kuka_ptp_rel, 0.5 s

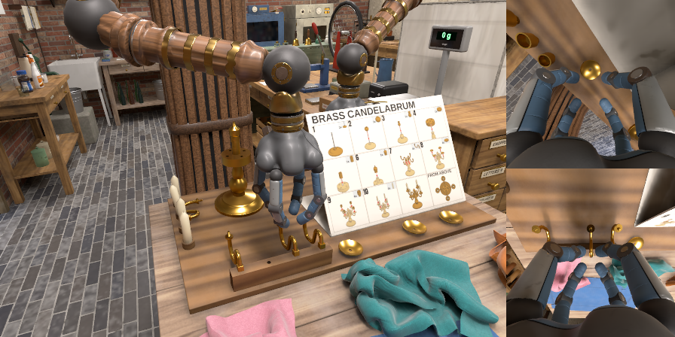R joints 17 66 -92 70 65 -78 11, 771 -16 138, 6 0 -100, 72 70 4, 33, tips 0 -26 179, 26 0 179, 0 26 179, -26 0 179. L joints 59 85 -132 120 61 -57 -102, 482 302 100, 0 0 -100, 99 13 0, 64, tips 0 41 179, 42 0 179, 0 -42 179, -41 0 179. Torso joints 563. Base. Camera 1278 -249 515, -86 27 -44, 32 95 -4

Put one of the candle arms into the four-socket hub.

R: PTP_REL {A1 -3.81, A2 -2.49, A3 0.88, A4 -9.45, A5 -0.63, A6 3.96, A7 -5.23}
L: PTP_REL {A1 -0.01, A2 0.00, A3 0.00, A4 0.05, A5 -0.05, A6 -0.04, A7 0.07}
L: GRIP(63.7)
